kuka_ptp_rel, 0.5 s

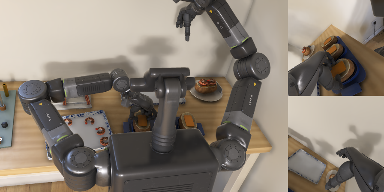R joints 133 31 -74 69 -98 103 -143, 560 -202 1227, 0 0 -100, 100 0 0, 96, tips 15 -12 123, 21 106 124, 4 106 125, -13 107 122, -28 104 102. L joints 103 30 -85 114 105 -59 -14, 372 -30 913, 0 0 -100, 11 99 0, 23, tips 17 -20 107, 17 -73 108, 6 -44 68, -10 -41 59, -22 -40 54. Torso joints 185. Base. Camera -430 213 1732, 74 -22 -63, -19 -98 11

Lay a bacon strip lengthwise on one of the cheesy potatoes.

L: PTP_REL {A1 1.02, A2 1.44, A3 2.11, A4 -1.61, A5 2.94, A6 -2.69, A7 -2.69}
L: GRIP(15.7)
L: SET_thumb({thumb_x 0.1, thumb_y -6.0, thumb_z 0.0})
L: SET_index({index_x 0.0, index_y 4.6, index_z -0.1})
L: SET_middle({middle_x 0.0, middle_y 0.3, middle_z 3.0})
L: SET_ring({ring_x 0.1, ring_y -0.7, ring_z 4.8})
L: SET_little({little_x 0.8, little_y 1.0, little_z 3.9})
